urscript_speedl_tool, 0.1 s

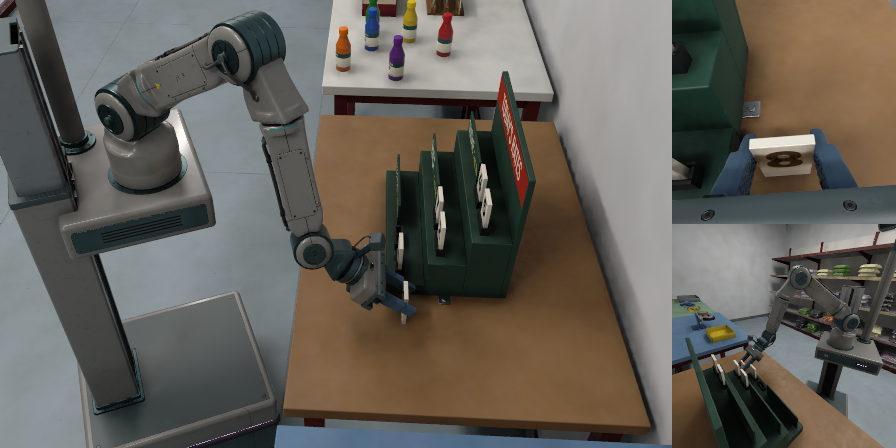R 138 969 841, 80 60 -4, -5 0 -100, 45. Base. Camera 1017, 0 68 73, 100 0 0

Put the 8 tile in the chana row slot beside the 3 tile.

speedl(in_tool([0.016, -0.001, -0.009, -0.07, 0.00, 0.05]), a=5)
rq_move(166)
set_base([0.000, 0.000, 0.00])
